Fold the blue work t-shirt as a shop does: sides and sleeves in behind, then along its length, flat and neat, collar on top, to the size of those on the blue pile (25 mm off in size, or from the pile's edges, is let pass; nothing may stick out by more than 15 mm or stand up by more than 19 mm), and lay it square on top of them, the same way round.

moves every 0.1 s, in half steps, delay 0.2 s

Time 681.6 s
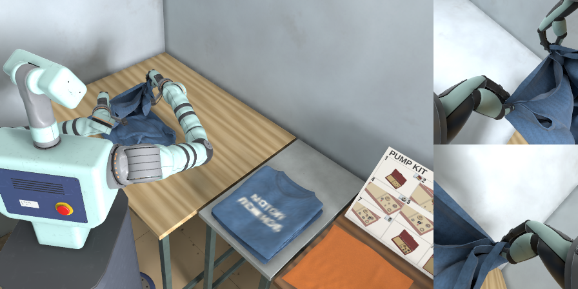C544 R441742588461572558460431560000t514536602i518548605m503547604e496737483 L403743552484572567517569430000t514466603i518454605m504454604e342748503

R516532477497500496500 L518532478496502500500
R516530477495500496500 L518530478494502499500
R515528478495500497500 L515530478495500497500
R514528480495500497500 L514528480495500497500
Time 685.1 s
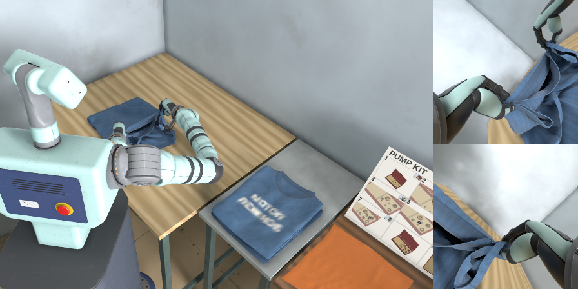C544 R455768574468582548455442568000t514536602i518548605m503547604e505744469 L417769538487582556519558421000t514466603i518454605m504454604e352758491

R505514489496500498500 L506512487496500500500
R505516489495500497500 L506516487496500500500
R507516490495500496500 L508518488495500497500
R508518488495500496500 L508516488495500497500
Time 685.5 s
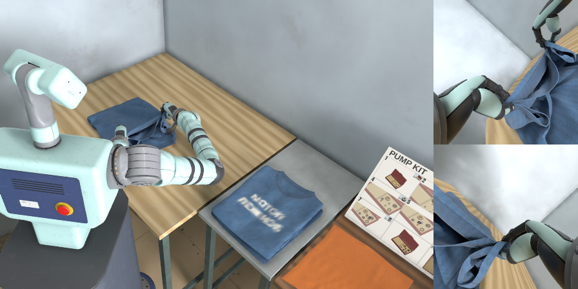C544 R457772571469584545454445570000t514536602i518548605m503547604e505744467 L419773535487583554519555419000t514466603i518454605m504454604e354759489

R508518488495500496500 L508516488494500499500
R507516490495500496500 L507518490494500499500
R506516492495500497500 L507516490493500496500e506498501
R504516491495500497500 L505514489493500496500
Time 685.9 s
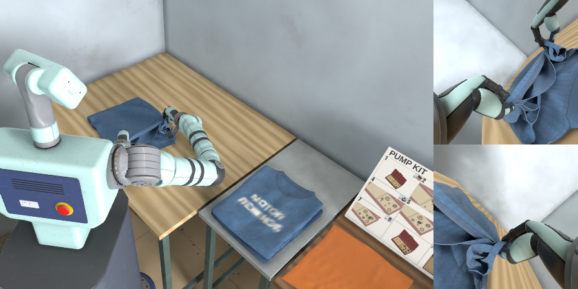C544 R459777570472586543452449571000t514536602i518548605m503547604e506744466 L421777533487586550520552417000t514466603i518454605m504454604e356759488

R504514491495500496500 L504514493494500499500
R504510493495500496500 L504512493496500500500
R503508495 L504508493496500498500
R502506496496500498500 L502506496
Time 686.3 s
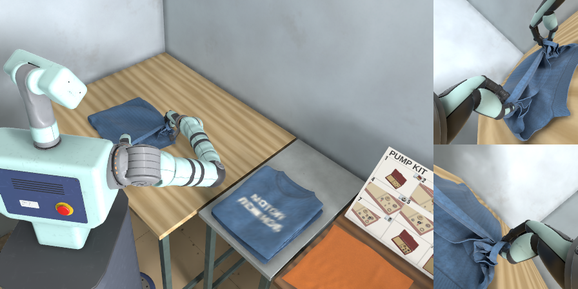C544 R461781568474588540451452573000t514536602i518548605m503547604e506744466 L422781532488588546520547414000t514466603i518454605m504454604e357760487

R500502496 L499502497498500499500
R499498497 L499500497
hold
hold
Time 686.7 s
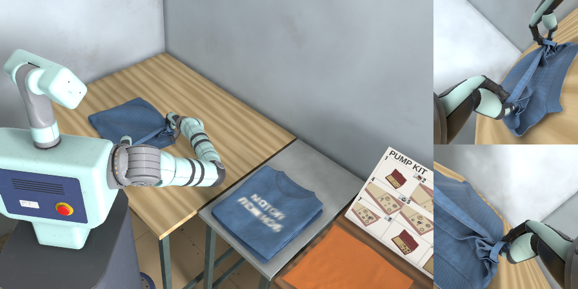C544 R461783567475589538451454574000t514536602i518548605m503547604e506744466 L423783531489589544521546413000t514466603i518454605m504454604e358760486

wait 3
R496492498
R494486499
R493484501502502501500
R492480503504502502500
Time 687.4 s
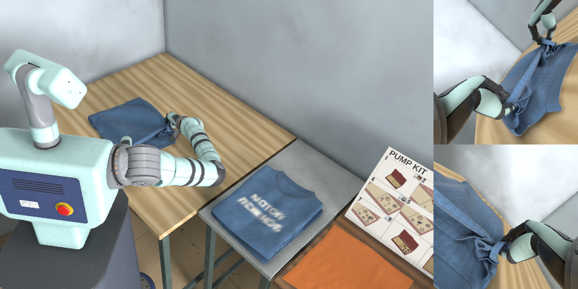C544 R461781568475589538451454574000t514536602i518548605m503547604e507744466 L423783531489589544521545413000t514466603i518454605m504454604e358760486

R487474503504500502500
R485472504504500502500
R485470504504500502500
R482468505504500502500
